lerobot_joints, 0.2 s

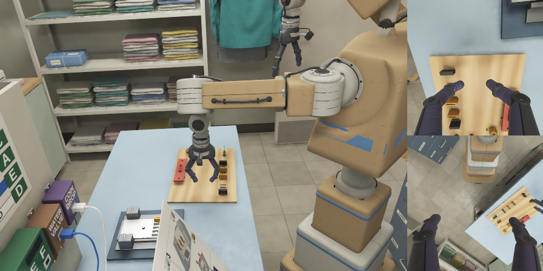R joints 133 -2 -99 85 -84 43 86, 343 -50 393, 0 0 -100, 0 100 0, 126, tips 0 -74 146, 0 74 147. L joints 89 42 -115 91 -64 -2 5, 393 340 73, 0 0 -100, 70 72 0, 41, tips 0 29 146, 0 -29 147. Torso joints 573. Base. Camera -311 919 780, 66 -56 -50, -67 -74 -5
{"right_j1.pos": 132.8, "right_j2.pos": -2.1, "right_j3.pos": -99.5, "right_j4.pos": 84.6, "right_j5.pos": -83.6, "right_j6.pos": 43.0, "right_j7.pos": 85.5, "right_grip.pos": 100, "right_thumb_x.pos": 0.0, "right_thumb_y.pos": -74.4, "right_thumb_z.pos": 146.1, "right_index_x.pos": 0.0, "right_index_y.pos": 73.6, "right_index_z.pos": 146.7, "left_j1.pos": 89.0, "left_j2.pos": 42.1, "left_j3.pos": -115.1, "left_j4.pos": 91.4, "left_j5.pos": -64.0, "left_j6.pos": -1.9, "left_j7.pos": 5.0, "left_grip.pos": 33, "left_thumb_x.pos": 0.0, "left_thumb_y.pos": 28.9, "left_thumb_z.pos": 146.4, "left_index_x.pos": 0.0, "left_index_y.pos": -28.8, "left_index_z.pos": 146.9, "t1.pos": 573.4, "forward.pos": 0.0, "left.pos": 0.0, "turn_left.pos": 0.0}

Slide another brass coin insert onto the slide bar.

{"right_j1.pos": 132.7, "right_j2.pos": -2.1, "right_j3.pos": -99.4, "right_j4.pos": 84.6, "right_j5.pos": -83.6, "right_j6.pos": 43.0, "right_j7.pos": 85.6, "right_grip.pos": 100, "right_thumb_x.pos": 0.0, "right_thumb_y.pos": -74.4, "right_thumb_z.pos": 146.1, "right_index_x.pos": 0.0, "right_index_y.pos": 73.6, "right_index_z.pos": 146.8, "left_j1.pos": 87.7, "left_j2.pos": 34.5, "left_j3.pos": -112.7, "left_j4.pos": 90.9, "left_j5.pos": -65.9, "left_j6.pos": -2.9, "left_j7.pos": 11.5, "left_grip.pos": 33, "left_thumb_x.pos": 0.0, "left_thumb_y.pos": 28.9, "left_thumb_z.pos": 146.5, "left_index_x.pos": 0.0, "left_index_y.pos": -28.7, "left_index_z.pos": 147.0, "t1.pos": 573.6, "forward.pos": 0.0, "left.pos": 0.0, "turn_left.pos": 0.0}
